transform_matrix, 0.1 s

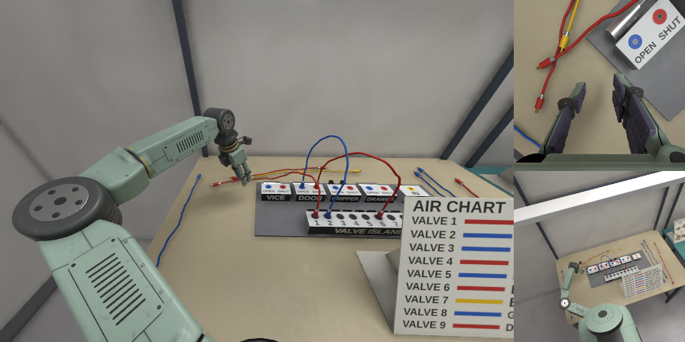R 792 76 105, 19 -20 -96, -71 -70 0, 40. Base. Camera 244 3 513, 82 2 -57, 3 -100 0
matrix: 0.674 -0.713 0.195 0.792 -0.683 -0.701 -0.204 0.076 0.282 0.005 -0.959 0.105; gripper: 0.040
base: 0.000 0.000 0.000

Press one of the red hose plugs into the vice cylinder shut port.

matrix: 0.592 -0.804 0.059 0.822 -0.801 -0.595 -0.071 0.124 0.092 -0.005 -0.996 0.104
